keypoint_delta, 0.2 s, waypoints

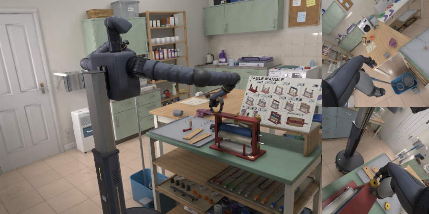R 301 466 1526, 0 100 -1, -91 0 42, 14, tips 15 27 125, 16 68 125, 6 44 74, -10 41 66, -21 39 60. L -243 189 2082, 0 100 0, -74 0 -67, 75, tips 15 -2 125, 24 -92 125, 6 -92 126, -10 -40 66, -21 -40 59. Base. Camera 701, -2 26 97, 100 8 0

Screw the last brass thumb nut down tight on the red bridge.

R500500500486500504514500497t500503500i500497500m500500500r500500500l500500500 L500500500497500497503500503t500500500i500500500m500500500r500500500l500500499 B500500500
